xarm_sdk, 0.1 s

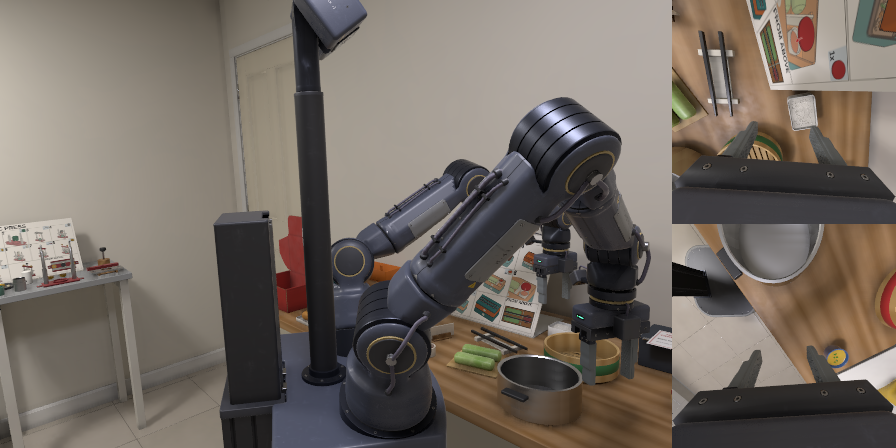R 439 -173 160, 0 0 -100, 100 7 0, 64. L 633 292 130, 0 0 -100, 97 25 -1, 74. Base. Camera -92 -851 559, 12 98 -16, 99 -13 -5
right.set_servo_cartesian([438.7, -172.9, 160.2, 179.8, 0.2, 93.9])
right.set_gripper_position(493)
left.set_servo_cartesian([632.8, 292.0, 129.6, -179.7, 0.1, 104.6])
left.set_gripper_position(572)
base.move(0.0, 0.0, 0.0)

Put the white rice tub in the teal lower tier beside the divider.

right.set_servo_cartesian([438.6, -172.9, 160.1, 179.9, 0.2, 93.9])
left.set_servo_cartesian([655.0, 296.4, 109.2, -179.9, -0.1, 112.8])
base.move(0.0, -0.1, 0.0)
